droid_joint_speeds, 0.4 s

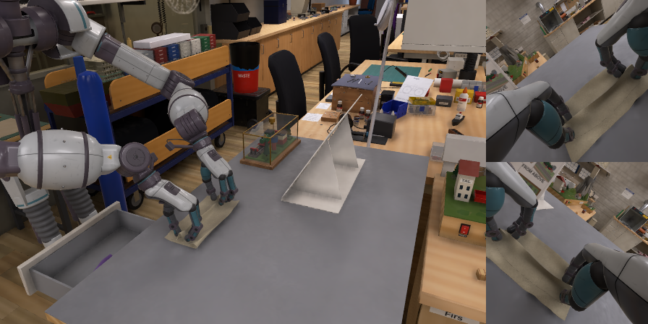R joints 72 42 -90 95 37 -52 60, 727 -141 872, -1 0 -100, 99 16 -1, 17, tips 21 39 153, 30 77 154, 6 77 154. L joints 56 32 -66 93 29 -65 49, 729 56 874, 0 0 -100, -98 19 0, 17, tips 21 -39 153, 30 -77 155, 6 -77 154. Torso joints 568. Base. Camera 1278 -838 1506, -41 80 -44, 90 44 -3

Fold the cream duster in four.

[-0.01, 0.02, 0.00, 0.03, -0.02, -0.01, 0.01, 0.80, 0.000, -0.011, 0.000, 0.000, 0.010, 0.000, 0.000, 0.009, 0.000, -0.01, 0.02, 0.00, 0.03, -0.01, -0.01, 0.01, 0.80, -0.001, 0.009, 0.000, 0.000, -0.010, 0.000, 0.000, -0.008, 0.000, 0.000, 0.000, 0.000, 0.000]
